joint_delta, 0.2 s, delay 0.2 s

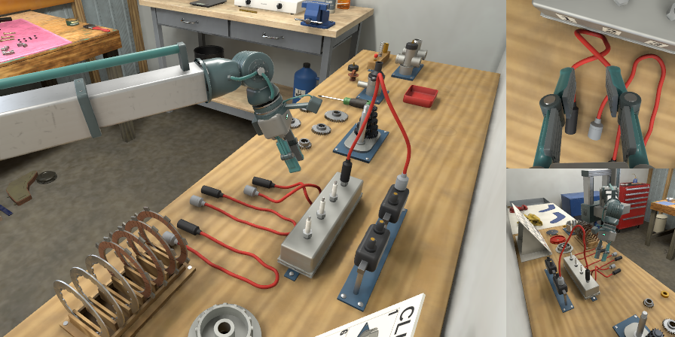R joints 43 94 179 179 -15 -72 -138, 670 -654 974, 10 -42 -90, -99 -13 -5, 30. Torso joints 634. Base. Camera -3 -822 1438, 76 30 -58, 37 -93 0

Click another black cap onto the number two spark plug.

R508492525525627350521500 B500500500
